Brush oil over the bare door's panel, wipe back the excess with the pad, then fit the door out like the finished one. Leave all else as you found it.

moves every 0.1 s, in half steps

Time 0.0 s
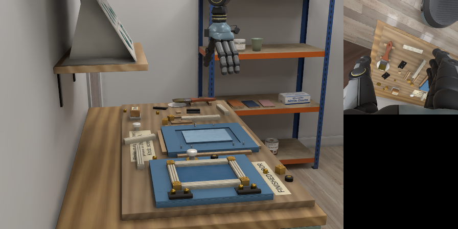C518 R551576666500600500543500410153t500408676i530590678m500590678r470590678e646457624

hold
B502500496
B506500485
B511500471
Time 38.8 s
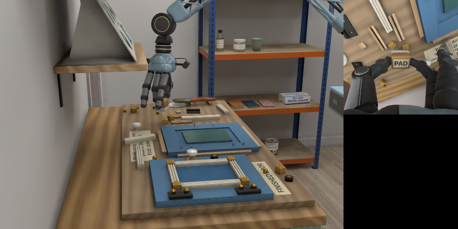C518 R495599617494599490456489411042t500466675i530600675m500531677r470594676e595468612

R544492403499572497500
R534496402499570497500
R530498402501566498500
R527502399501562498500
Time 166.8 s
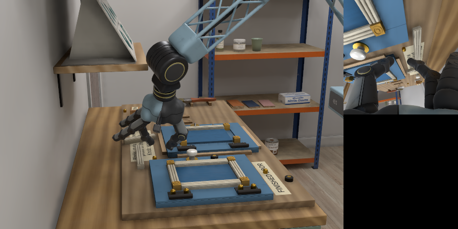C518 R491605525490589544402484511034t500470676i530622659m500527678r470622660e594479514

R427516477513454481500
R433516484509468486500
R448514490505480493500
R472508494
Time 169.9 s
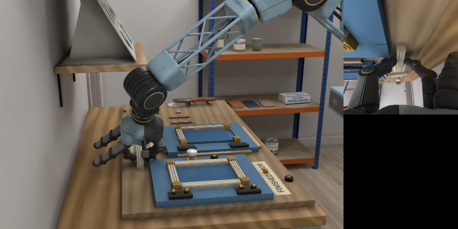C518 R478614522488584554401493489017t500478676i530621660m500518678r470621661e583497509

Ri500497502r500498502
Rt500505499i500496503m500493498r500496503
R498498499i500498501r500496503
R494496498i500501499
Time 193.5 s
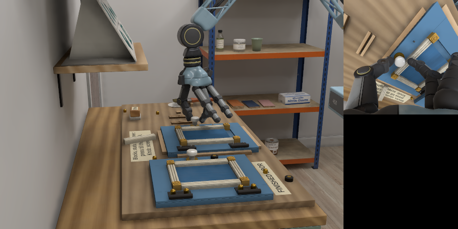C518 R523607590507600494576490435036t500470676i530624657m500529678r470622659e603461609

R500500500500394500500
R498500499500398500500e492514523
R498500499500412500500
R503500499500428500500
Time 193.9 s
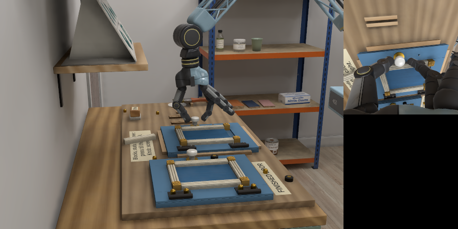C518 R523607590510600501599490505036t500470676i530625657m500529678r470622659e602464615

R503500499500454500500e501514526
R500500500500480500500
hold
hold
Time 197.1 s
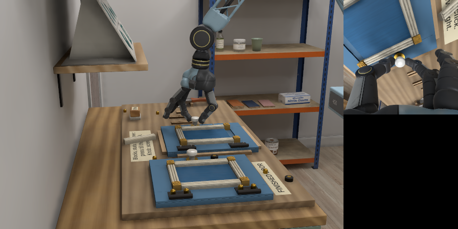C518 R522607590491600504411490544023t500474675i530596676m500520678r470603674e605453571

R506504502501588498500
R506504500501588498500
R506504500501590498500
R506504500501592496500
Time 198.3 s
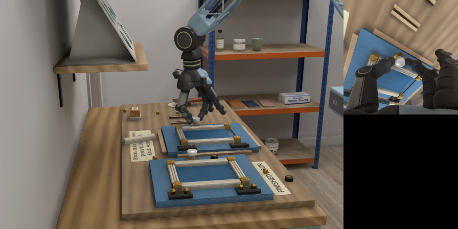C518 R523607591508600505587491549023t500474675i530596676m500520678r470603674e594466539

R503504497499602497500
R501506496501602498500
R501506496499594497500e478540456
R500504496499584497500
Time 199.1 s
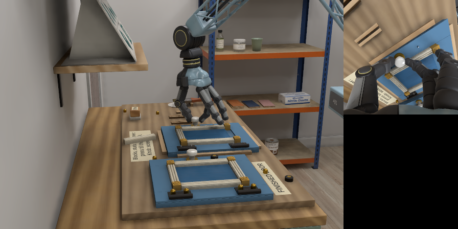C518 R523607590508600496587491451023t500474675i530596676m500520678r470603674e589475528

R499504497t500507498m500486495r500503498
R499502497t500502500m500497499r500501499
Rt500499500m500501500r500501500
R501502498499492497500
R501504498499464497500t500499500
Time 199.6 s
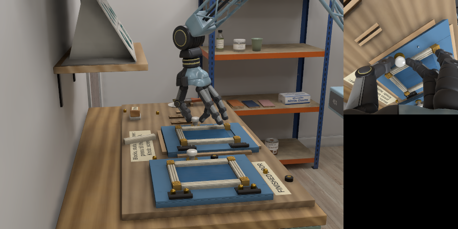C518 R523607590509600496588490453027t500472675i530596676m500522678r470602674e589475529

R501504498500434500500t500499500m500500499
R501502498500412500500t500496500i500504498m500504500r500502499
R503500499500402500500t500495500m500505500
R501500498500398500500t500495499m500504500r500502499
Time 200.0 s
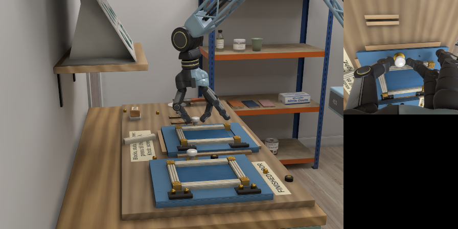C518 R523607590510599501599490512033t500469676i530598674m500525678r470605672e591471533

R502500501500398500500t500498500i500511494m500504500r500508495
R500498500499398502500t500501500i500517490r500508494
R500498500499398502500i500519488r500514490
R503500497500398500500t500501501i500513490
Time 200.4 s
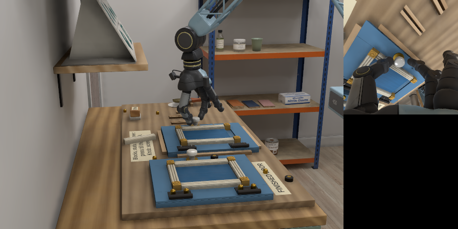C518 R523607591505600508562490578035t500470675i530614665m500528678r470610669e596464542

R504502495500400500500r500511492
R503502499500402500500r500508494
R502502501500404500500i500502499
R502502501500406500500t500499501
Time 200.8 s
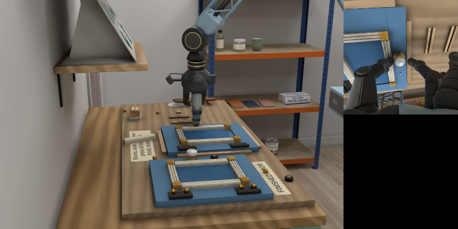C518 R523607590499599510492490599036t500470675i530621660m500529678r470621661e600458552

R502502501500408500500
R502502501500410500500t500498501
R502502501500410500500
R502502501500412500500
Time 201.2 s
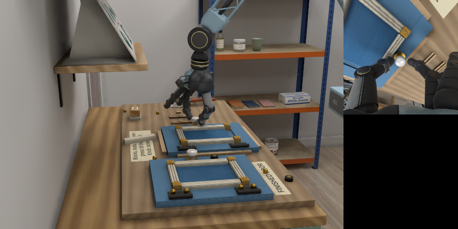C518 R523607590493599507430490570036t500470676i530621660m500529678r470620661e604454563

R501502503500414500500
R501502503500414500500
R501502503498414499500
R501500503498414499500i500501499r500502498
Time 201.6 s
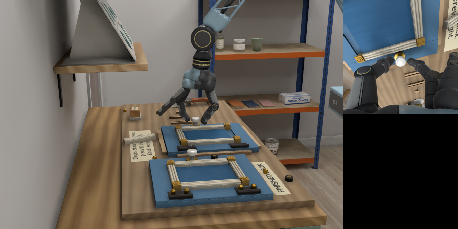C518 R523607590490600502401490512037t500469676i530621660m500529678r470620661e606452575

R499498502497414501500t500500499i500502498r500503497
R499498502499414502500i500503498r500504496
R499500502500414500500
R500500500498412499500i500501499
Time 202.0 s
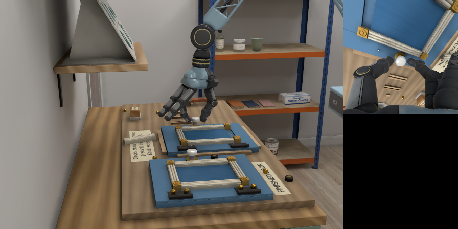C518 R523607590491600496415490449037t500469676i530624657m500529678r470620661e607453587

R499500502498410499500r500503497
R501500503500408500500i500502498
R500500500500408500500e495514543
R498500499498406499500r500503497
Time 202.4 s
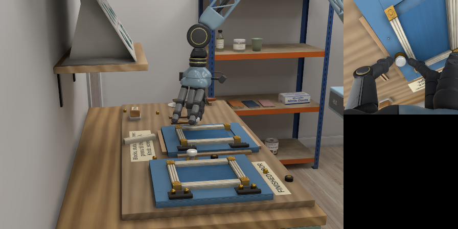C518 R523607590497600491467491406037t500469675i530622659m500529678r470618662e606455598

R500500500498404499500r500506494
R499500502499402502500
R500500500499400502500i500503497
R498500499500400500500
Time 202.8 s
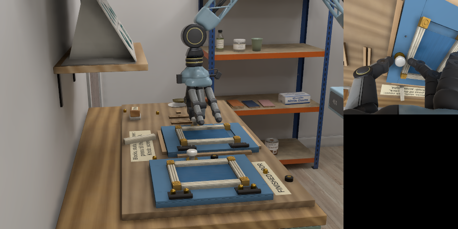C518 R523607590504600491540490409037t500469675i530623659m500529678r470619662e604459608

R497500501500398500500
R500500500500394500500
R501500498500392500500
R501500498500394500500
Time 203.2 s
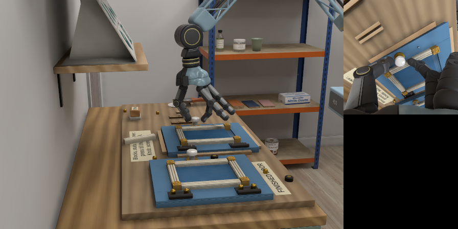C518 R523607590509600497594490466037t500469675i530622659m500529678r470619662e602464616

R500500500500404500500
R500500500500416500500e497526548
R500500500500448500500e499526549
R499500502500482500500
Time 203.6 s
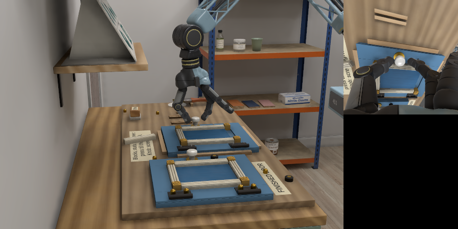C518 R523607590510599503596490525037t500469675i530622659m500529678r470619662e602469625

R501500498
hold
Ri500502498m500499500
Rt500503500m500496500e501504509
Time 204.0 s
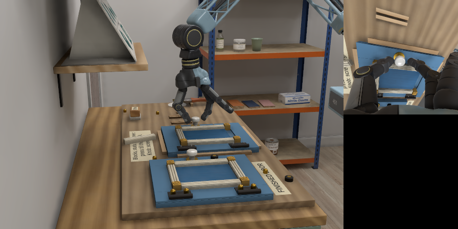C518 R523607590510599503596490526037t500469675i530622659m500529678r470619662e602469625

R500502500t500504500m500495500e501508515
Ri500503497e501508513
R500500500500502500500t500504500m500495500
R501500498500526500500t500499500m500495500
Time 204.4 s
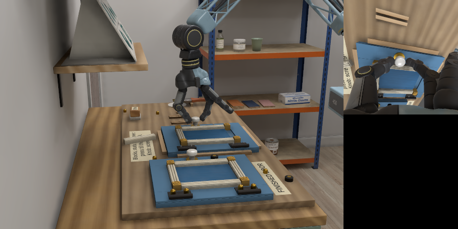C518 R523607590510599503596490526028t500472675i530621660m500523678r470619662e602471627

R500500500500560500500
R500500500500584500500t500501500m500499500
R500500500500596500500t500507499i500502498m500491497r500504497
R502500501500600500500t500512497i500498501m500484494r500500499
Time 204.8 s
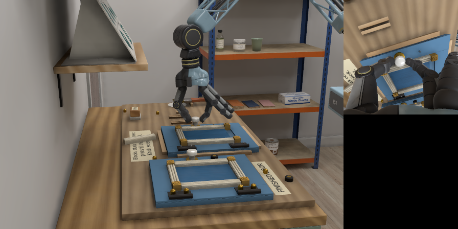C518 R523608590510600497594490469026t500472676i530620661m500521678r470619662e603467622

R500500500500602500500t500513496i500494504m500480492r500495504
R500500500500602500500i500493505r500492506
R500500500500602500500t500513496i500496503m500479492r500492506
R500500500500602500500i500499501r500492506
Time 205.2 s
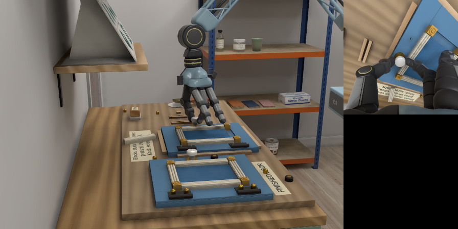C518 R523608590505600492545490411023t500474675i530608670m500521678r470613666e605462614

R500500500498600499500i500501500r500492505
R500500500498598499500r500492505
R500500500500596500500r500496503
R500500500501594498500i500497501r500495503
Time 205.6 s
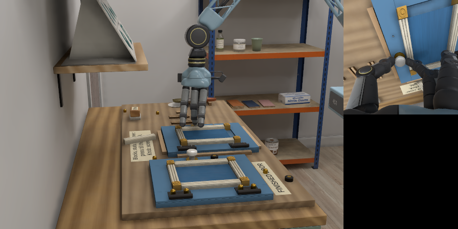C518 R523607590497599490472490404023t500474675i530608670m500521678r470605672e607457605

R500500500501592498500i500496502r500497501
R500500500500592500500i500495503r500502498
R502500501500590500500i500493503
R502502501500588500500
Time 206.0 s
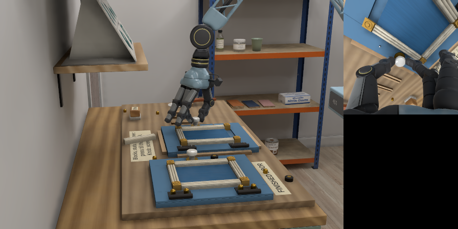C518 R523607590492599494417490445023t500474675i530603673m500521678r470600675e607454593

R502502501501586498500
R502502501501586498500i500495502m500480492
R501502503503586499500
R502502501503586499500
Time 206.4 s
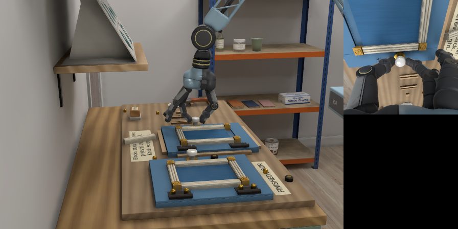C518 R523607590490600500401490507023t500475675i530596675m500521678r470601674e606452581

R502502501500588500500
R502502501500588500500
R502502501501586498500
R502502501501588498500
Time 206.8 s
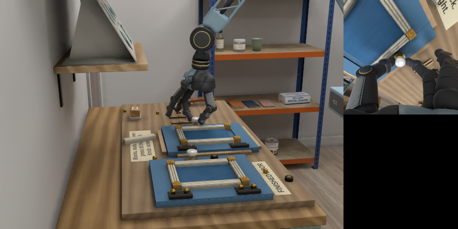C518 R523607590492600506427490567023t500474675i530595676m500521678r470601674e604453569

R502504501501590498500
R502504501503590499500
R502504501503592499500
R502504501501594498500
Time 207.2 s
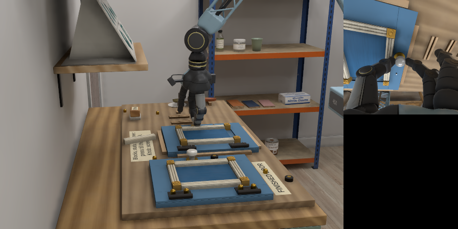C518 R523607590498600510486490599023t500474675i530595676m500521678r470601674e601456558

R503504499501596498500
R503504499501598498500
R503504499501600498500
R503504499501602498500
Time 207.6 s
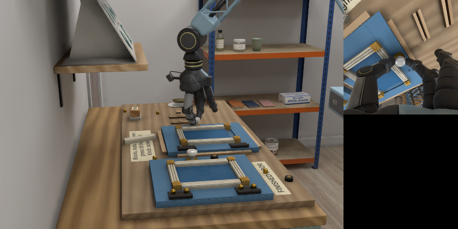C518 R523607590505600508557491582023t500474675i530595676m500521678r470601674e597461548

R502504501501602498500
R503504499501602498500
R503504499501604498500
R503504499501606498500
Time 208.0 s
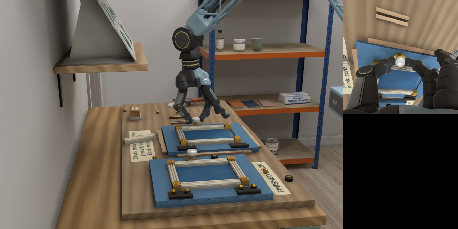C518 R523607590509600502598491518023t500474675i530595676m500521678r470601674e593467540

R503504499501600498500
R501504498501590498500
R501504498501564498500
R501504498500528500500
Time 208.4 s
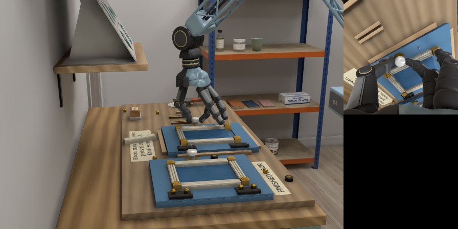C518 R523607590509600496588490454023t500474675i530595676m500521678r470601674e590471534

hold
hold
Rt500506498m500489497r500503498
R501502498t500501500m500499500r500501500
Rt500499500m500501500
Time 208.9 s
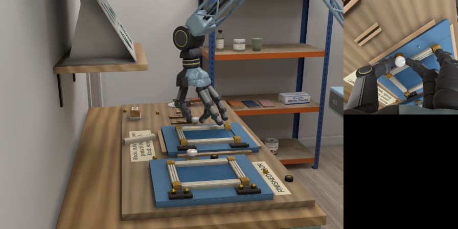C518 R523607590508600496587491452025t500474676i530595676m500521678r470600675e591471534

R501502498498494499500
R501502498498466499500t500499500m500501500
R500502500500434500500t500499500i500502499m500501500
R500502500500412500500t500495500i500507497m500506500r500505497
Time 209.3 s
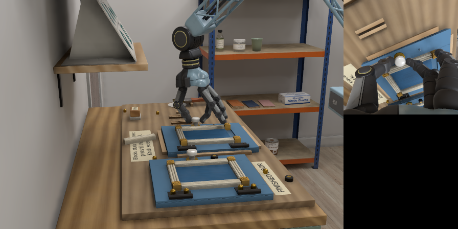C518 R523607590510600498596490475028t500472676i530595676m500523678r470602674e591470536

R500500500500402500500t500495500i500516492m500506500r500513491
R500500500500398500500t500495500i500517490r500515489
R500498500500398500500t500499500i500516490r500510493
R501498498499398502500t500501500i500515489r500511491
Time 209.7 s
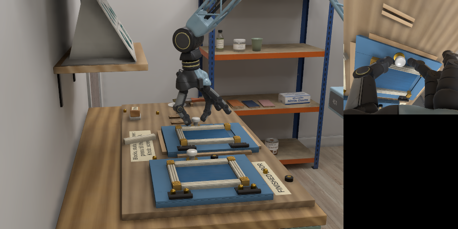C518 R523607590509599505587490549038t500467676i530612666m500528678r470615665e594465543

R501498498499398502500t500502500i500511491r500509493
R503502497500398500500i500507494
R505504493500400500500
R507504494501402498500r500504496
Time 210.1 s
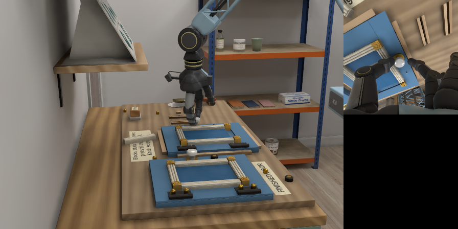C518 R523607590502600510528490595034t500472675i530624658m500529678r470622660e599459551

R506502500500404500500t500496502i500501499
R502502501500404500500
R502502501500406500500r500505496
R502504501500410500500t500497501
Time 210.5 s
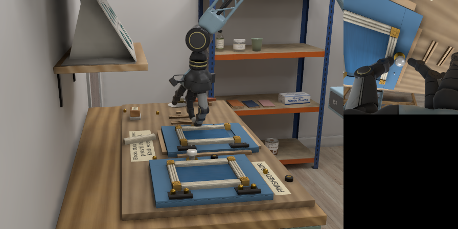C518 R523607590495599509457490590036t500470676i530625657m500529678r470622660e603455562

R502504501500412500500r500504497
R503504503500412500500r500501499
R503504503500414500500
R503504503500414500500r500499501
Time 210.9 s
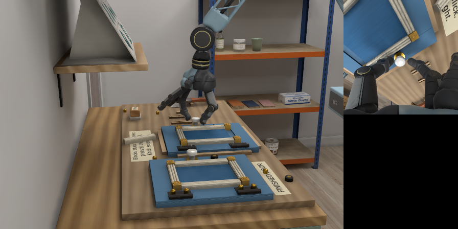C518 R523607590491599505411490544036t500469676i530625657m500529678r470624657e605452573

R501504503498414499500r500501499
R501502503498414499500t500499500
R501498503499414502500t500501500r500501499
R500498500499414502500t500501499
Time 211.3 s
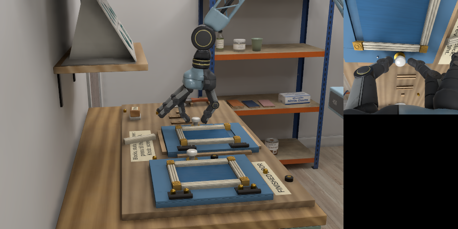C518 R523607590490600498403490479038t500468677i530625657m500529678r470624658e607452585

R499500502498414499500
R499500502498412499500r500502498
R499500502498410499500
R500500500500410500500
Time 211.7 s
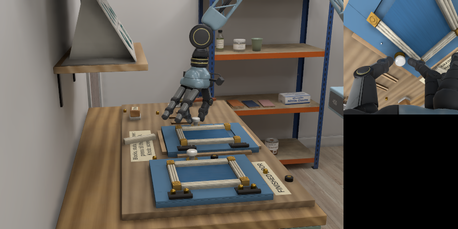C518 R523607590494600492437490423037t500469676i530625657m500529678r470623659e607455597

R498500499499408502500
R500500500498406499500
R501500503500404500500
R499500502500402500500
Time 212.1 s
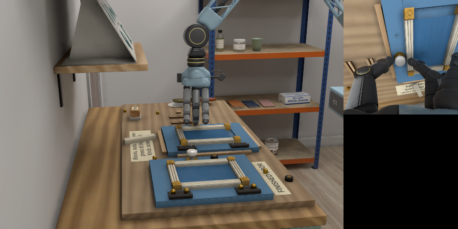C518 R523607590500600490503490401037t500469676i530625657m500529678r470623659e606458608

R498500499500400500500
R498502499500400500500
R498500499500398500500
R501500498500398500500
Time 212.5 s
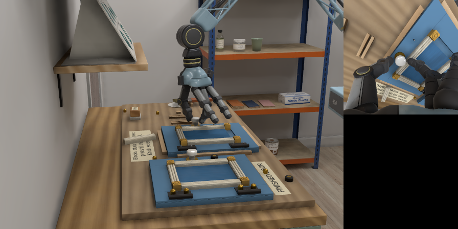C518 R523607590507600494572490431037t500469676i530625657m500529678r470623659e604464617

R500500500500398500500
R500500500500396500500e494526540
R500500500500402500500
R500500500500414500500e496522535
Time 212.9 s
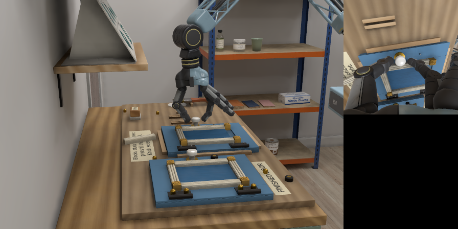C518 R523607590510599500599490501037t500469676i530625657m500529678r470623659e602469625

R501500498500444500500e498520529
R501500498500478500500
hold
hold
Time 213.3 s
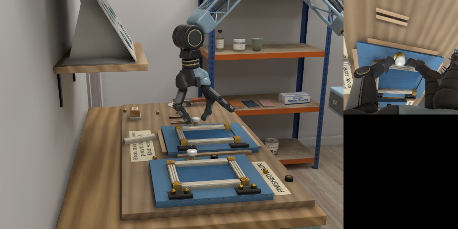C518 R523607590510599503596490527037t500469676i530625657m500529678r470623659e602472629

hold
Rm500499500r500502498
R500502500t500504500m500495500
Rm500494500
R500500500500506500500t500505500m500494500
